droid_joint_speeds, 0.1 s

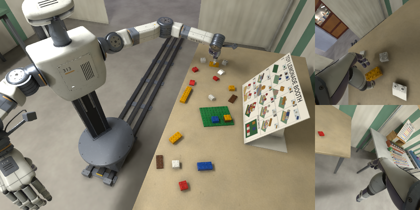R joints 76 59 -41 109 -112 100 -142, 540 -315 273, 0 0 -100, 100 0 0, 96, tips 15 -12 123, 21 106 124, 4 106 125, -13 107 122, -28 104 102. L joints 34 86 -40 62 53 -89 100, 336 815 48, 0 0 -100, 55 -83 0, 52, tips 15 -14 125, 24 -80 125, 6 -80 125, -10 -40 66, -22 -39 60. Torso joints 580. Base. Camera 922 -151 838, -52 40 -76, 64 77 -3

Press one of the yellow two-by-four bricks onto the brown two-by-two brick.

[0.01, -0.01, -0.01, -0.01, -0.01, 0.01, 0.00, 0.00, 0.000, 0.000, 0.000, 0.000, 0.000, 0.000, 0.000, 0.000, 0.000, 0.000, 0.000, 0.000, 0.000, 0.000, 0.000, -0.10, -0.09, -0.06, -0.08, 0.01, 0.16, 0.08, 0.54, -0.001, -0.048, 0.001, 0.002, 0.055, -0.002, 0.000, 0.052, 0.000, 0.000, 0.000, 0.000, 0.000, 0.000, 0.000, -0.001, 0.000, 0.000, 0.00]
